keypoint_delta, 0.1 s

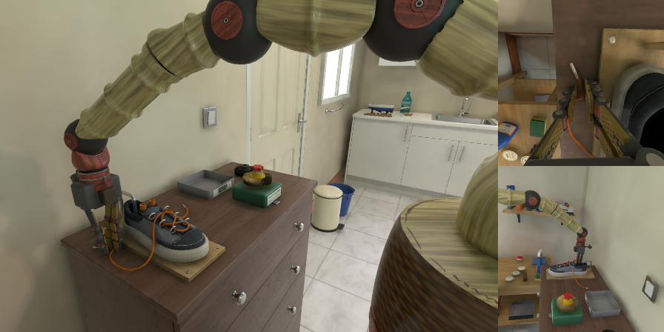R -351 420 579, 1 100 -1, 48 0 88, 16. Base. Camera 440, 0 33 94, 100 -1 0

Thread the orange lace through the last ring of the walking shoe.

R501504500500499500500499500 B500500500
